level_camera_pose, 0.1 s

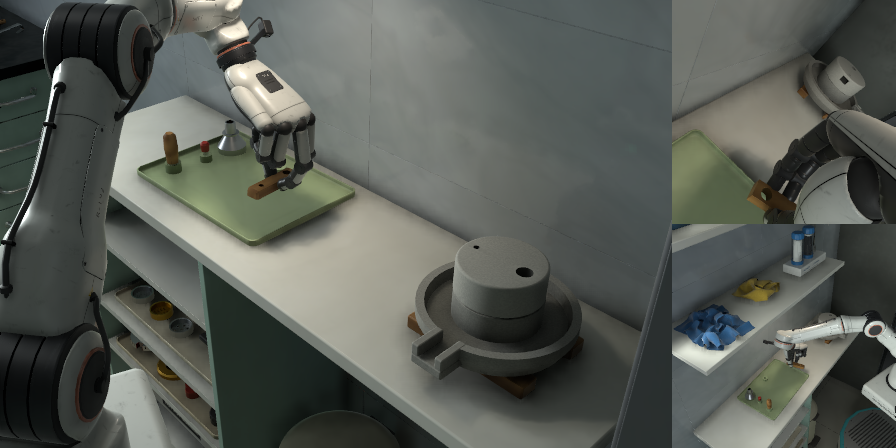R -96 635 1165, -7 100 -2, 80 5 -60, 16, tips 22 47 176, 34 84 178, 9 84 178, -14 58 82, -31 59 74. Camera 728, 0 53 85, 100 0 0
R476659541493600498580505440016t500500500i500500500m500500500r500500500l500500500

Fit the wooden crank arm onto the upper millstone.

R481656537488599496587509452001t502523492i498487496m499488495r500500499l500500499
